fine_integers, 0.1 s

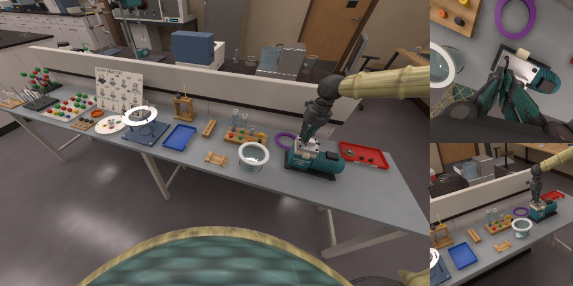R 649 -412 204, -1 0 -100, -21 -98 0, 4. Base. Head 0 46. Camera 131 -1 691, 70 0 -72, 0 -100 0
64896,-41235,20407,31219,-3298,-82,408,0,0,0,13,8006

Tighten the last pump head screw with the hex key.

64903,-41170,20458,31193,-3572,-75,0,0,2,1,18,8003
